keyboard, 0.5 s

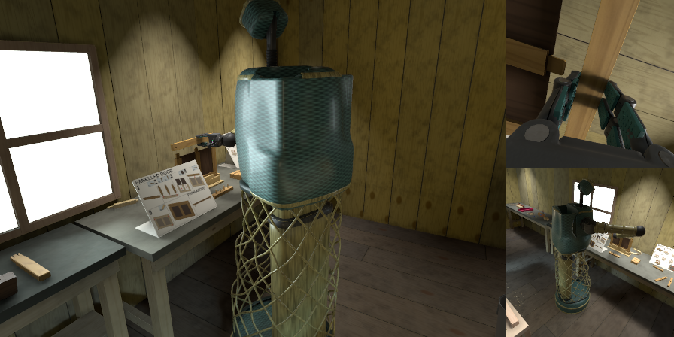R -342 398 1955, -84 7 54, -7 -100 3, 40. Base. Camera 738, -1 29 96, 100 4 0

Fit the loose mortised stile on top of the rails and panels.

> d17 f14 w17 i1 j3 x10
